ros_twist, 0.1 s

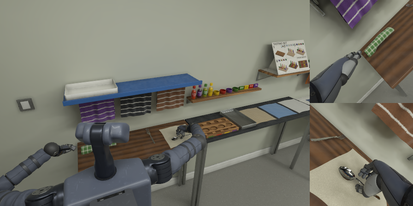R 605 -639 870, 24 3 -97, 96 13 24, 25, tips 15 27 124, 21 67 126, 5 67 125, -13 68 121, -27 70 109. L 556 193 963, 8 -2 -100, -97 23 -9, 30, tips 56 -104 74, 27 -143 97, 4 -153 102, -18 -145 97, -40 -123 85. Base. Camera -493 20 1816, 83 -33 -45, -38 -93 -1

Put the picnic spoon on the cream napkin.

right_twist: {linear: {x: -0.006, y: 0.007, z: 0.053}, angular: {x: 0.00, y: 0.00, z: 0.00}}
right_gripper: {position: 0.027}
right_thumb: {thumb_x: 0.000, thumb_y: 0.000, thumb_z: 0.000}
right_index: {index_x: 0.000, index_y: 0.000, index_z: 0.000}
right_middle: {middle_x: 0.000, middle_y: 0.000, middle_z: 0.000}
right_ring: {ring_x: 0.000, ring_y: 0.000, ring_z: 0.000}
right_little: {little_x: 0.000, little_y: 0.000, little_z: 0.000}
left_twist: {linear: {x: 0.000, y: 0.000, z: 0.000}, angular: {x: 0.00, y: 0.00, z: 0.00}}
left_gripper: {position: 0.030}
left_thumb: {thumb_x: 0.000, thumb_y: 0.000, thumb_z: 0.000}
left_index: {index_x: 0.000, index_y: 0.000, index_z: 0.000}
left_middle: {middle_x: 0.000, middle_y: 0.000, middle_z: 0.000}
left_ring: {ring_x: 0.000, ring_y: 0.000, ring_z: 0.000}
left_little: {little_x: 0.000, little_y: 0.000, little_z: 0.000}
cmd_vel: {linear: {x: 0.000, y: 0.000}, angular: {z: 0.00}}
